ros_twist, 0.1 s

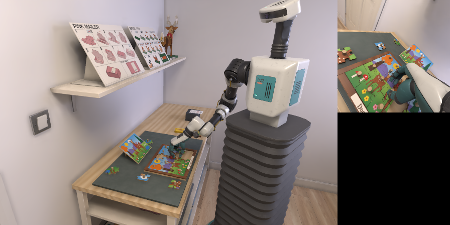R 238 -364 69, 4 2 -100, 80 -60 2, 21, tips 15 29 124, 24 65 126, 7 64 125, -10 40 65, -22 40 58. Base. Camera 971 403 742, -61 -71 -36, -76 65 1

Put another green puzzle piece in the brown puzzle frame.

twist: {linear: {x: 0.089, y: 0.099, z: -0.002}, angular: {x: 0.00, y: 0.02, z: 1.52}}
gripper: {position: 0.021}
thumb: {thumb_x: 0.000, thumb_y: 0.000, thumb_z: 0.000}
index: {index_x: 0.000, index_y: 0.000, index_z: 0.000}
middle: {middle_x: 0.000, middle_y: 0.000, middle_z: 0.000}
ring: {ring_x: 0.000, ring_y: 0.000, ring_z: 0.000}
little: {little_x: 0.000, little_y: 0.000, little_z: 0.000}
cmd_vel: {linear: {x: 0.000, y: 0.000}, angular: {z: 0.00}}
